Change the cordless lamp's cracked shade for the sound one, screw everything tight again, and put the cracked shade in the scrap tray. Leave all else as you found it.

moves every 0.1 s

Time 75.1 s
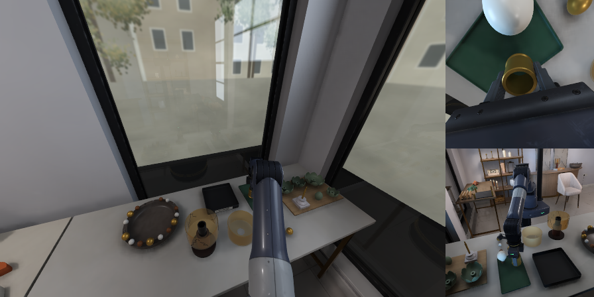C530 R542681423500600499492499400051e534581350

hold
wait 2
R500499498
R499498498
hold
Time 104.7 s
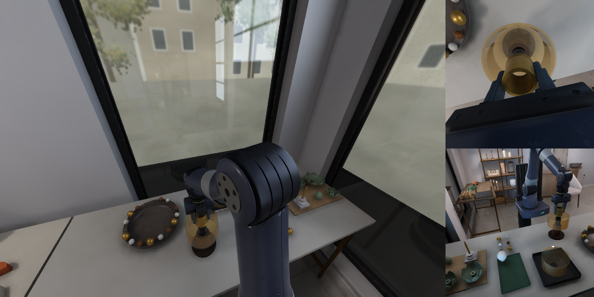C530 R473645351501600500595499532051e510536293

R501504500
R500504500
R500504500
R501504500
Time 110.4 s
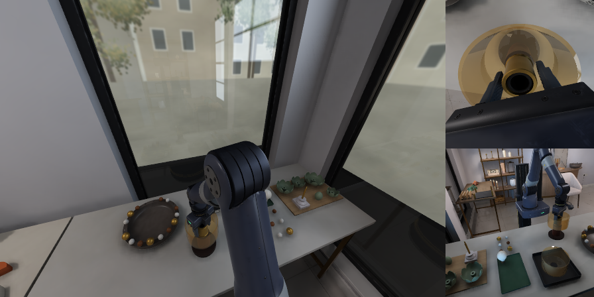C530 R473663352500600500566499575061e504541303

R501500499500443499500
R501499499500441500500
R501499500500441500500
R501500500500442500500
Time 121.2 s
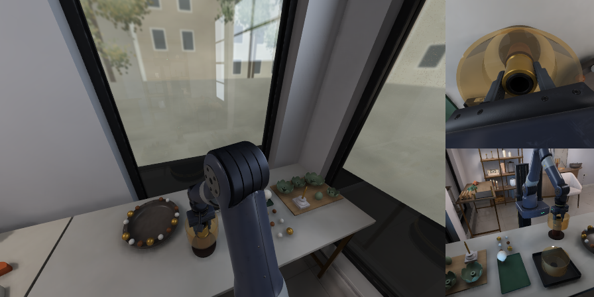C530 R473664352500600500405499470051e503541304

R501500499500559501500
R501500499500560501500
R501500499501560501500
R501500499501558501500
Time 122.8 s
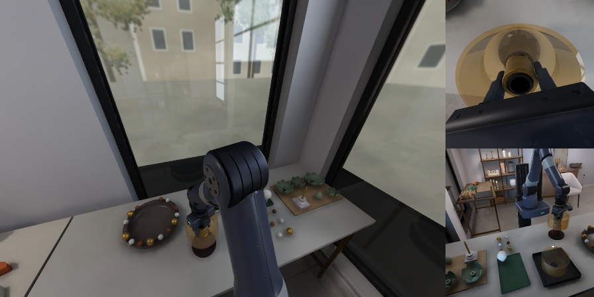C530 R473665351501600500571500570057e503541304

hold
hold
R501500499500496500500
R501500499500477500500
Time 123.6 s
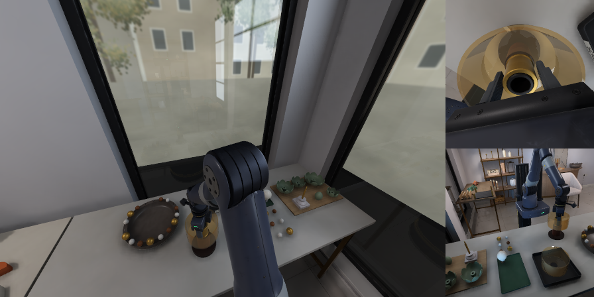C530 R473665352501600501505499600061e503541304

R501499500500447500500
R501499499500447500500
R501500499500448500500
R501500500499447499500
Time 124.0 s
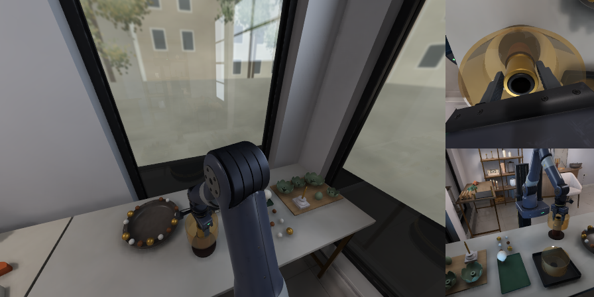C530 R473665351499600501431499573061e503541304

R500499500499451499500
R500499500500470500500
hold
R501500499500498500500
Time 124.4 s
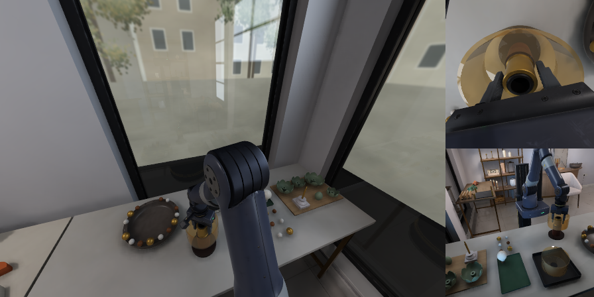C530 R473665352500600501406499533061e503541304

R501500499500500500485
hold
hold
hold
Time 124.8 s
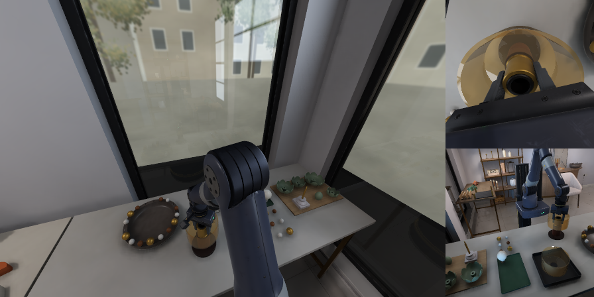C530 R473665351500600501406499533051e503541304

R501499500500503500500
R501499500500519500494
R501499500500536500500
R502499500500544501500
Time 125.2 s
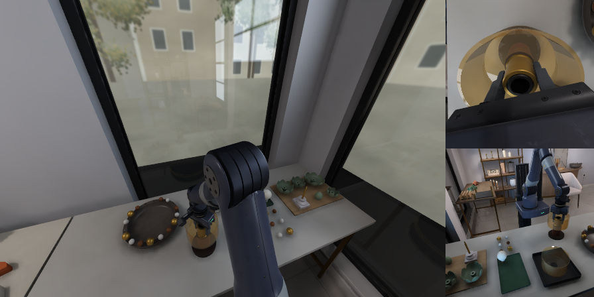C530 R473665352500600501414499551050e503541304

R502499500500545501500
R502499500500545500500
R502499500501545500500
R502499499501542500500
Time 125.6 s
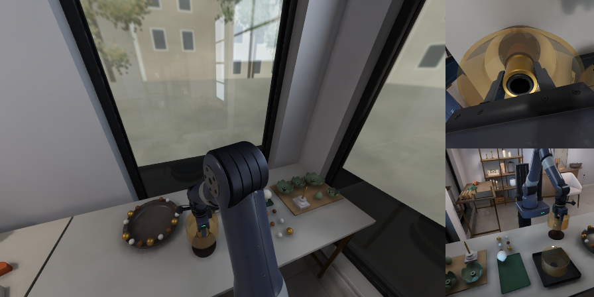C530 R473665352500600500473500596050e503541304

R502499499501538500500
R502499499501532500500
R502499499501527500500
R502499499501522500500
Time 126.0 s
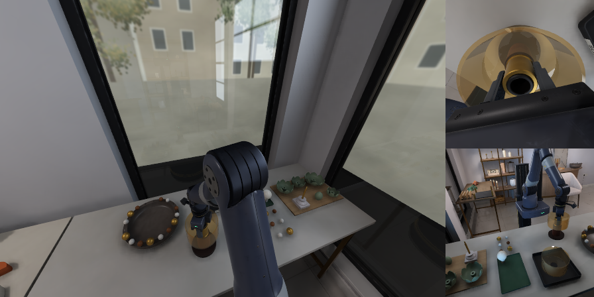C530 R473665352500600500523500597050e503541304

R502499499501518500500
R502499499501511500500
hold
hold
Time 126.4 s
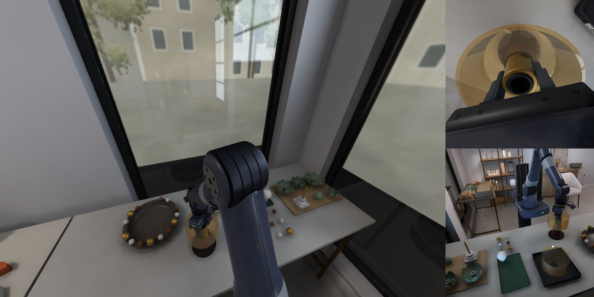C530 R473665352500600501538499592051e503541304

R501499499500502500514
hold
hold
hold
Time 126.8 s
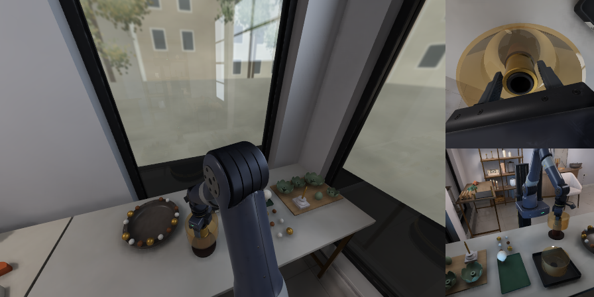C530 R473665351501600501539499592065e503541304

R501498500
R501488500
R501475500
R501462500500498500500
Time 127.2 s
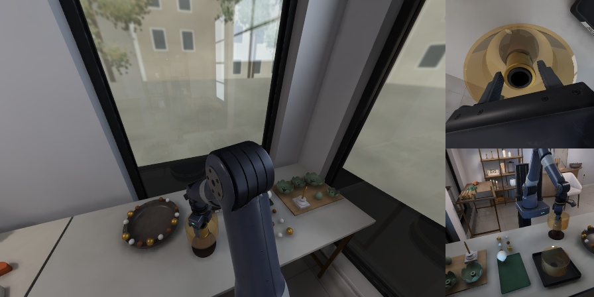C530 R474659351500600501540499592065e505539301

R504456502500495500507
R516461510500487500500
R529473519500478500500
R537487525499474499500
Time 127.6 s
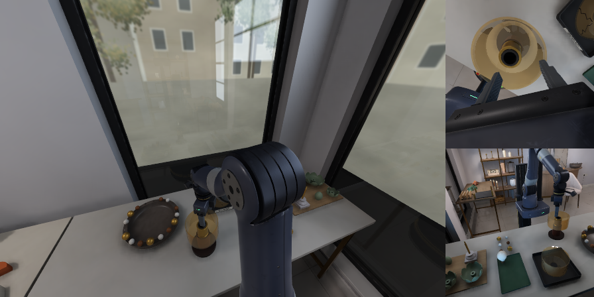C529 R478644355500600501526499597072e512536294

R541497529499472499500
R542505530500472499500
R541508528500473500500
R541509528500472500500
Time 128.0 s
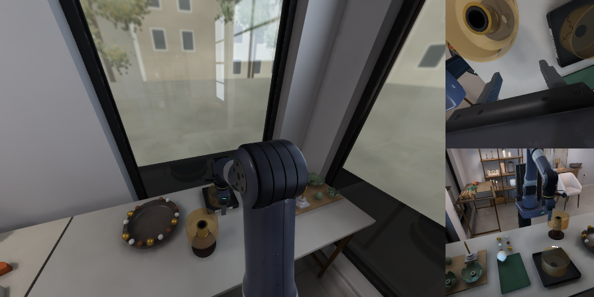C530 R498644369500600500479500598072e516538301

R541511528500472499500
R541512528501472499500
R541513529501472500500
R541513529500472500500
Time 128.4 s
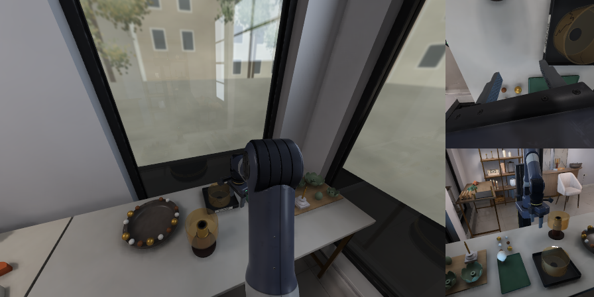C530 R515650382499600501440499580072e521542312

R540513528500473499500
R540513528500472499500
R540513528500472499500
R540512527500473500500
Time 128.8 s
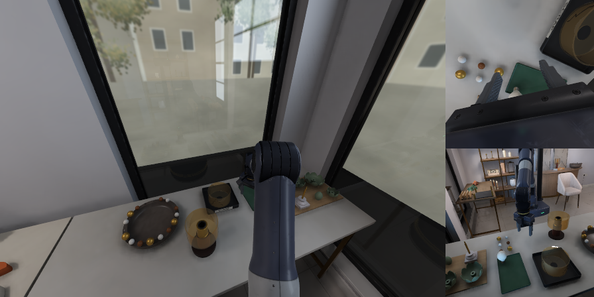C530 R533656395499600500413499549072e529550324

R540512528500473500500
R540513528501473500500
R540513528501472499500
R539512526500473499500
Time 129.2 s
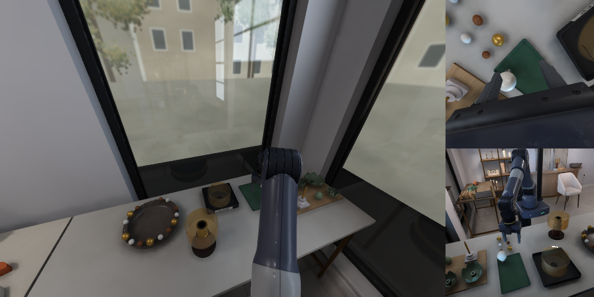C530 R550662408499600500400499509072e537561335

R537512526500472500500
R530509520500473500500
R521506514501475499500
R510502507501484499500
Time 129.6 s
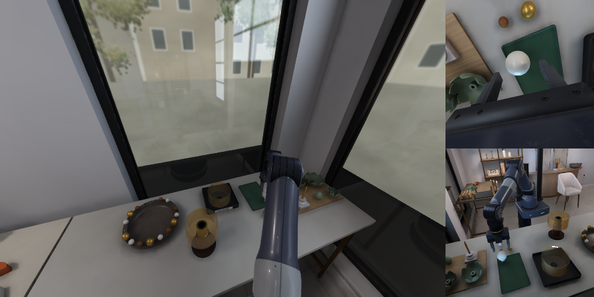C530 R564666418499600500405499469072e544572342

hold
hold
hold
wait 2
R499499498
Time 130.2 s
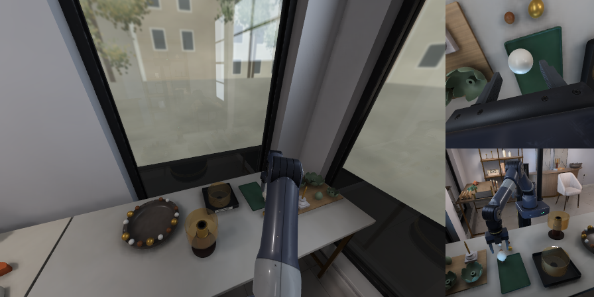C530 R564667418499600500407499464072e545573343

hold
hold
hold
R499510499
R498522499
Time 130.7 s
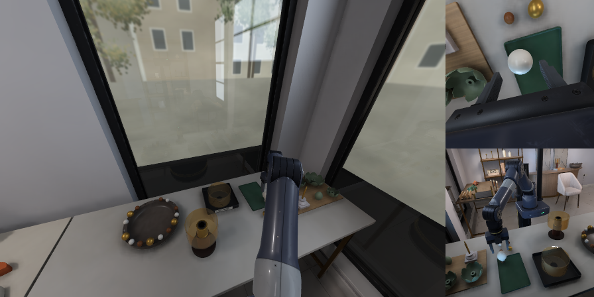C530 R564668418499600500407499464072e545573343

R499532499
R500534499
R500528499
R500520500
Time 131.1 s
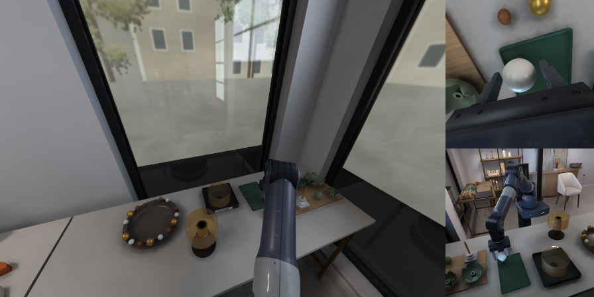C530 R564681418499600500407499464072e545580347

R500509500
hold
hold
R500499499500500500477
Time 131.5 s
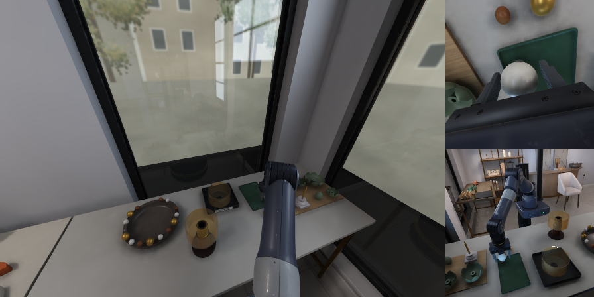C530 R564685418499600500407499464072e546581348

hold
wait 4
R500499499500500500493
R500499499500500500504
hold
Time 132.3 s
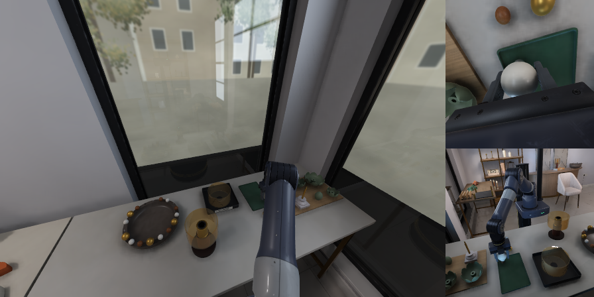C530 R564685418499600500407499464054e546582348

hold
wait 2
R498487497500494500500
R494475495500488500500
R483467488500478500500
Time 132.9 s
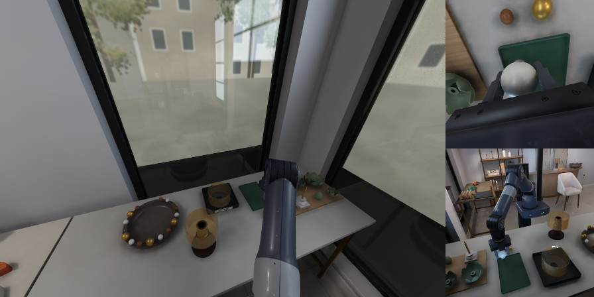C530 R563680417499600500410499456054e545578346

R473466480500470500500
R467467475500466500500
R465470473499466500500
R463473472499466500500
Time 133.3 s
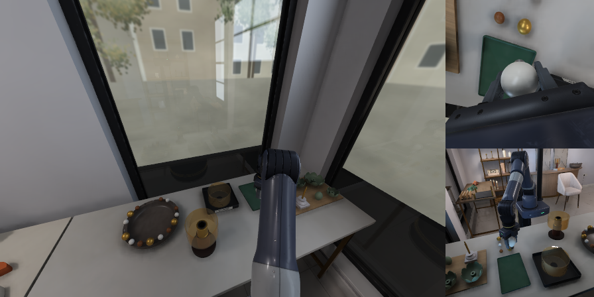C530 R548664406500600500447500415054e537562336

R462474472499465500500
R463475472499466501500
R463476472499466501500
R462476472500465500500
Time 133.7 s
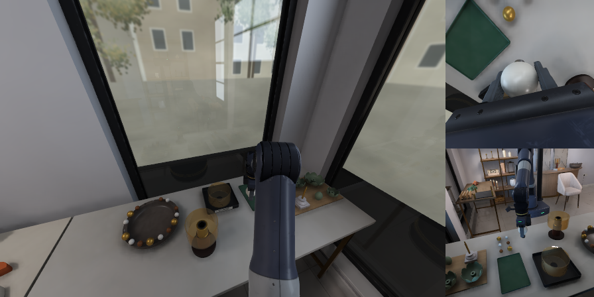C530 R531653394500600499497499400054e528550324

R462477473500466500500
R463477472499467500500
R463477472499467500500
R463478472500466501500
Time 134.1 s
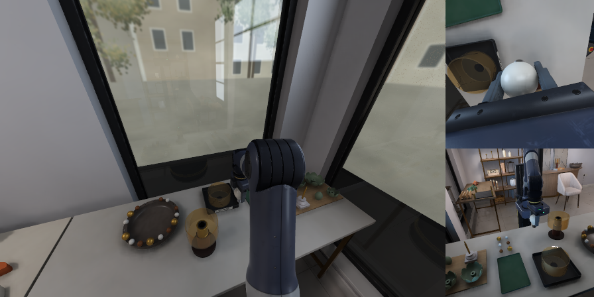C530 R514643382501600500547499412054e522541310

R462478472500466501500
R461478472499466500500
R462479473499466500500
R462481472499466500500
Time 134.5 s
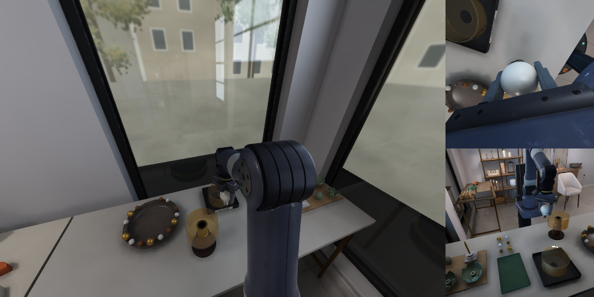C530 R500635371501600499582499442054e518536298

R461483471500466500500
R461488471500467501500
R460494472499467501500
R464508475499466500500
